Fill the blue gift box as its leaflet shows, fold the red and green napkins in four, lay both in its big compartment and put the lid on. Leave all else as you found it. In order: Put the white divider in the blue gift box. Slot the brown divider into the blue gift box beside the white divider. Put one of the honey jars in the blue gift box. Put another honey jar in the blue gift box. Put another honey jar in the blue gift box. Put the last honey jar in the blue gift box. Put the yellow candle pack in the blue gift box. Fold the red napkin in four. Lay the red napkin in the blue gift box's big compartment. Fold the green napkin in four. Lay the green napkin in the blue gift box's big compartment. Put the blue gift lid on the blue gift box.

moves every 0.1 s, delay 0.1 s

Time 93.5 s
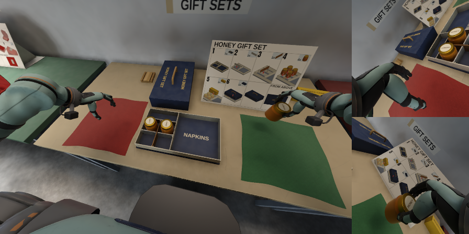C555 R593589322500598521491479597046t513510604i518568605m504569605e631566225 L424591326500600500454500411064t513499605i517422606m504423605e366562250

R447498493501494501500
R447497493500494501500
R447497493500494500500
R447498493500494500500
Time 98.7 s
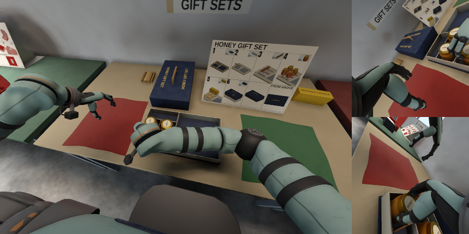C555 R462610306496599511446489583050t513507605i518569605m504570605e550583284 L424591326500600500454500411064t513499605i517422606m504423605e367562250

R505475500500501501500t500495500i500506500m500506500
R521475504501504502500t500490500i500511500m500511500
R539480509501507503500m500509500
R549488511501509504500
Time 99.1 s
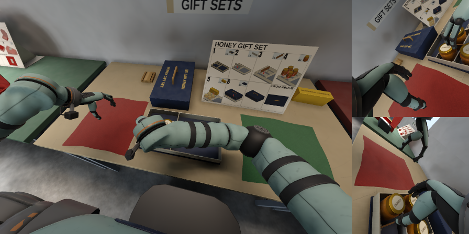C555 R469601307494599512449487585065t513500605i518578606m504578605e553581285 L424592326500600500454500411064t513499605i517422606m504423605e367562250

R552495512501510505500
R553497512501510505500
R553497512501510505500e547503487
R553497512501510504500
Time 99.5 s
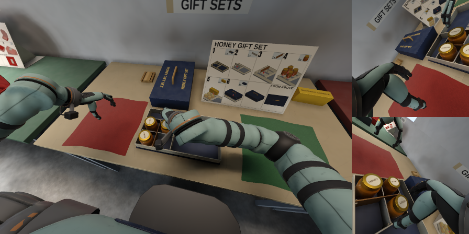C555 R493599314487598515465481592072t513497605i518581605m504581605e578584280 L424591326500600500454500411064t513499605i517422606m504423605e367562250

R553498512501510504500
R553498512501510504500
R552497512501510504500
R552497512501510505500
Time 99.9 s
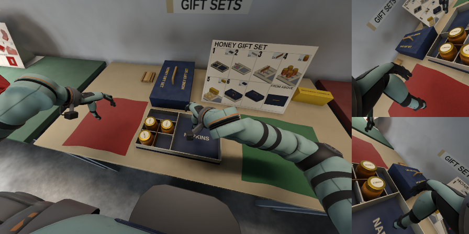C555 R513598319484597518479479595072t513497605i518581605m504581605e592585273 L424591326500600500454500411064t513499605i517422606m504423605e367562250

R552497512501510505500
R552497512501510504500
R553497512501510504500
R553498510501510505500
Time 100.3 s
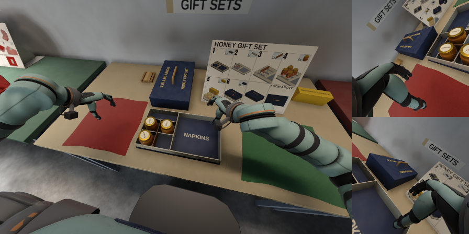C555 R536597325479595522495477597072t513497605i518581605m504581605e608584261 L424591326500600500454500411064t513499605i517422606m504423605e367563250

R553498508501511505500e526489469
R553497504502511505500
R553496499502511505500
R553497493501511505500
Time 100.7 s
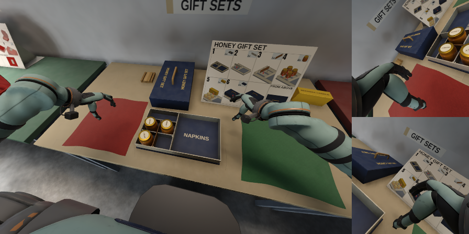C555 R559597328475593527512475596072t513497605i518581605m504581605e620579247 L424592326500600500454500411064t513499605i517422606m504423605e367563250

R552497489501511505500
R551497484501512505500
R550497480501512505500
R548497475501511505500
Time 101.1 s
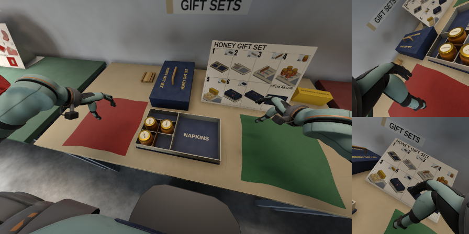C555 R582596323473591533531476592072t513497605i518581605m504581605e628572229 L424592326500600500454500411064t513499605i517422606m504423605e366563250

R546497471501511505500
R544497469501511505500
R543497469501511505500
R542497469501511505500
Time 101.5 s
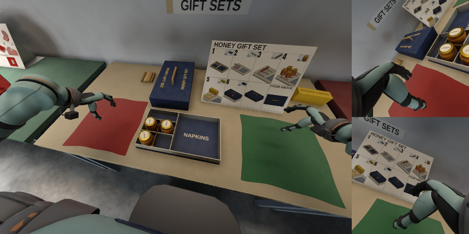C555 R602595311472588539547477585072t513497605i518581605m504581605e632559208 L424592326500600500454500411064t513499605i517422606m504423605e366563250

R543498469501511505500
R544498468501511505500
R545498467501511505500
R545497467501511505500
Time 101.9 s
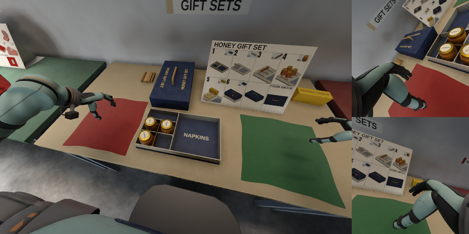C554 R621594298471585545562481576072t513497605i518581605m504581605e629552190 L424592326500600500454500411064t513499605i517422606m504423605e366563251

R545497468501512505500
R545498468501512505500
R544498467501511505500
R544498467501511505500
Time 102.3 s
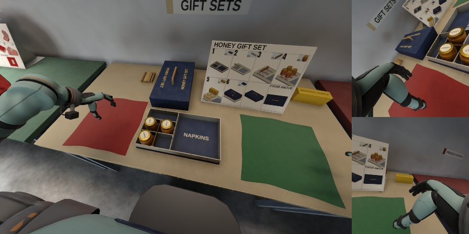C554 R640593285472581551575485565072t513497605i518581605m504581605e624552176 L424592326500600500454500411064t513499605i517422606m504423605e366563251

R544497468501511505500
R543497468501511505500
R543497468501511505500
R543497468501511505500
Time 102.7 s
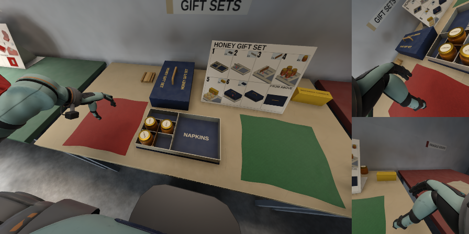C554 R660592272474578557585491551072t513497605i518581605m504581605e620550169 L424592326500600500454500411064t513499605i517422606m504423605e366563251

R543497469501511505500
R542497469501511505500
R540498470501510505500
R532497476500508503500
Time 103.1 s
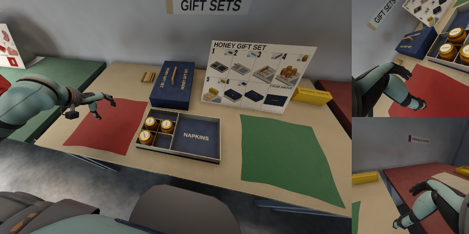C554 R679591258477575562593497537072t513497605i518581605m504581605e618553167 L424592326500600500454500411064t513499605i517422606m504423605e366563251

R523497483500506502500
R512498491500504501500
hold
hold
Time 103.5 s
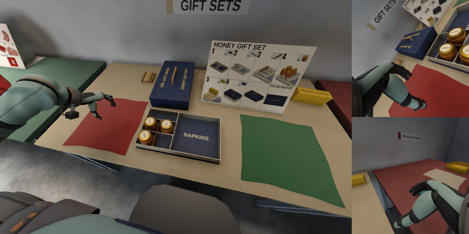C554 R687591252480574564595501530072t513497605i518581605m504582605e619555168 L424592326500600500454500411064t513499605i517422606m504423605e366563251

hold
hold
hold
R498498500
hold
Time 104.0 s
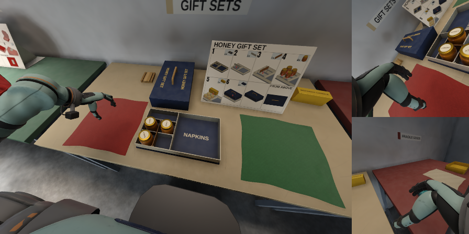C554 R687591252480575564595500530072t513497605i518581605m504582605e619555168 L424592326500600500454500411064t513499605i517422606m504423605e366563251

hold
hold
B499498503
B497493510
B495486520
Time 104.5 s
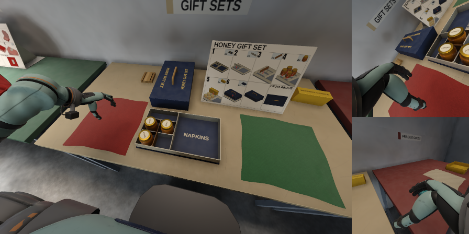C555 R687591253480575563595500530072t513497605i518581605m504582605e619555168 L424592326500600500454500411064t513499605i517422606m504423605e367563251

B492479530
B489471540
B487465549
B485459558
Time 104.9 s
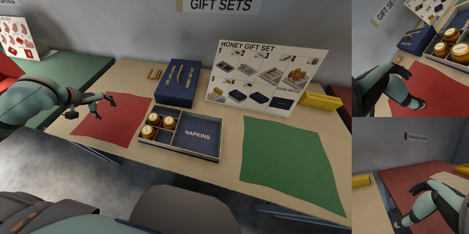C555 R687590252480575563595500530072t513497605i518581605m504582605e620555167 L424592326500600500454500411064t513499605i517422606m504423605e367563250

B483454565
B482450570
B482447574
B481445577
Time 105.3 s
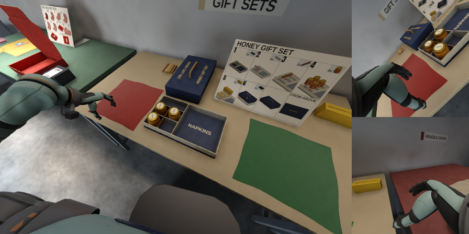C554 R687591253480575564595500530072t513497605i518581605m504582605e619555168 L424592326500600500454500411064t513499605i517422606m504423605e367563251

B481444578
B481444578
B481445577
B482447574
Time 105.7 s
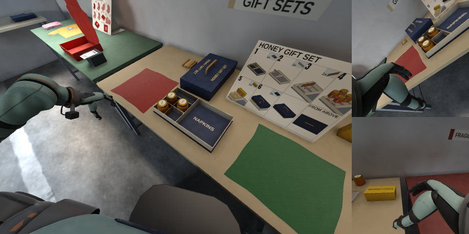C554 R687591253480575564595500530072t513497605i518581605m504582605e619555169 L424592327500600500454500411064t513499605i517422606m504423605e367563252

R499498501 B483451569
B484455563
B486460556
B488465549
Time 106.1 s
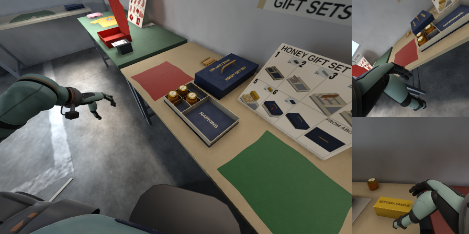C554 R687591253480574564595500530072t513497605i518581605m504582605e618555169 L424591327500600500454500411064t513499605i517422606m504423605e366563252

B489472539
B492479529
B495487519
B497494509
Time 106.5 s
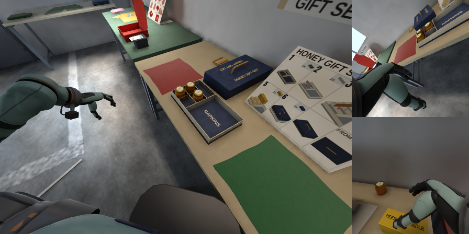C554 R686591253480574564595500530072t513497605i518581605m504582605e619554169 L423591327500600500454500411064t513499605i517422606m504423605e366563251

hold
hold
hold
hold
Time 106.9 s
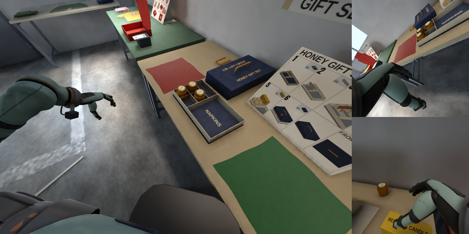C554 R687591253480575563595500530072t513497605i518581605m504582605e619554168 L424592326500600500454500411064t513499605i517422606m504423605e366563251

hold
hold
hold
hold
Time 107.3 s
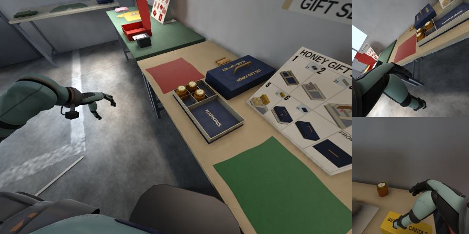C554 R687591253480575564595500530072t513497605i518581605m504582605e619555168 L424592326500600500454500411064t513499605i517422606m504423605e366563251

R506499511
R514501523
R521503532
R524504539
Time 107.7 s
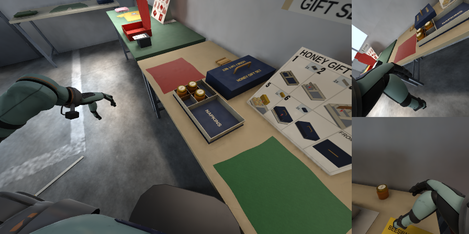C554 R691592260480574564595501530072t513497605i518581605m504582605e622555174 L424592326500600500454500411064t513499605i517422606m504423605e366563251

R524504541
R523504540500500499500
R518505540
R511507540
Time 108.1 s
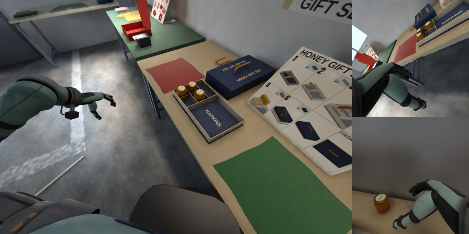C554 R702595280479574564595501531072t513497605i518581605m504582605e631560199 L424592326500600500454500411064t513499605i517422606m504423605e366563251

R504510538
R499512536
R496512530
R494509524
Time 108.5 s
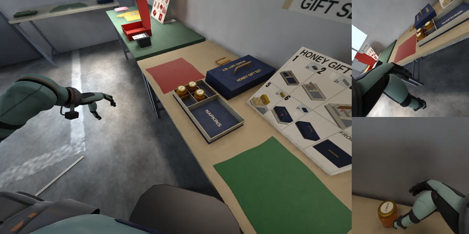C555 R703600294479574564595500531072t513497605i518581605m504582605e632564212 L424592326500600500454500411064t513499605i517422606m504423605e366563251

R496504513
hold
R499498499
hold
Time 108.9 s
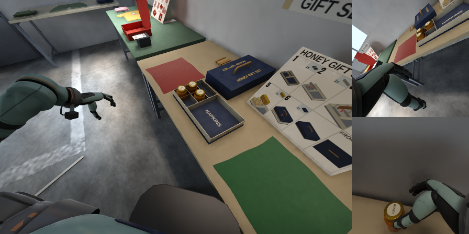C555 R702602299480575563595500530072t513497605i518581605m504582605e631566218 L424592326500600500454500411064t513499605i517422606m504423605e366563250

hold
hold
R497504504t500505500i500495500m500495500
R494511509
R492514512m500495500
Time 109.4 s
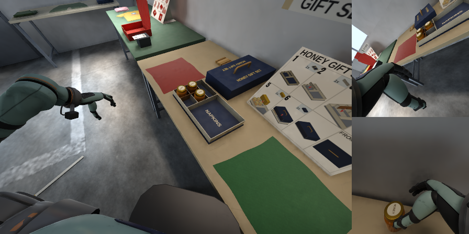C554 R702603300480575564595500530070t513498605i518580605m504581605e631567218 L424592326500600500454500411064t513499605i517422606m504423605e366563251

R492514513501500500500t499504500i500496500m500496500
R493514511i500498500m500499500
R494511509t500513500i499492500m500496500
R496505505t500501500i500499500m500499500
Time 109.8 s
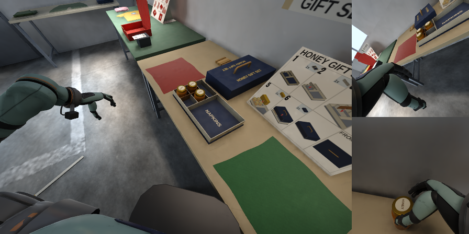C555 R699610305480574564595500530059t513503605i518575605m504575605e630571222 L424592326500600500454500411064t513499605i517422606m504423605e366563250

R498500501t501511500i500493500m500495500
Rt500496500i500503500m499500500
Rm500501500
Rm500502500
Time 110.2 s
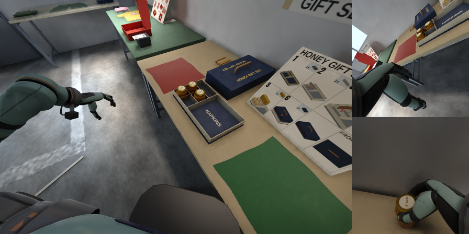C555 R698612307480574564595500530049t513509605i518570606m503572605e629572223 L424592326500600500454500411064t513499605i517422606m504423605e366563250

hold
R500498498
hold
hold
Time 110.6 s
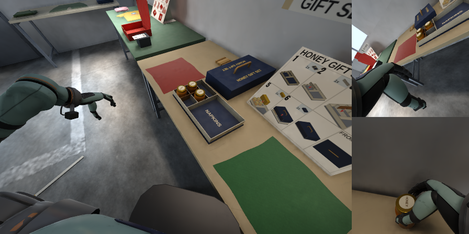C555 R698612307480574564595500530056t513505605i518574606m503574605e629572223 L424592326500600500454500411064t513499605i517422606m504423605e366563250

hold
Rt500504500i500495500m500495500
Rt500510500i500490500
Ri500496500m500495500
Rt500499500i500501500m500495500
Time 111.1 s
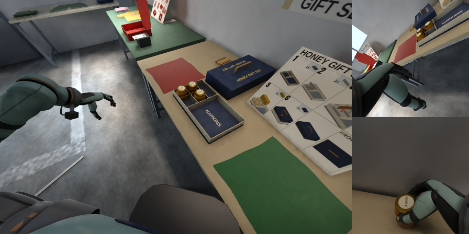C555 R698612307480574564595500530048t513509605i518569606m503570605e629572223 L424592326500600500454500411064t513499605i517422606m504423605e366563250

Rt500503500i500496500m500498500
Rt501514498i500488499m500495499
Rt502527495i500482497m500492498
Rt502529494i499482497m500491498
Rt502530493i499480496m500489498
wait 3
R499498499
hold
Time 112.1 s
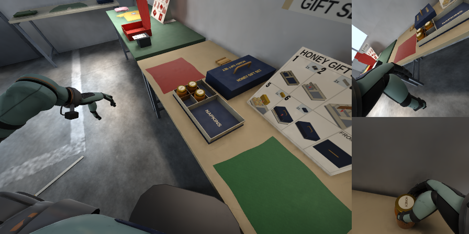C555 R698612307480574564595500530045t513510605i518567606m503568605e629572223 L424592326500600500454500411064t513499605i517422606m504423605e366563250

Rt502527494i499482496m501490498
Rt501525494
Rt501525495i499483497m501491498
R500494496t501524495i500484497
R502486492t501525495
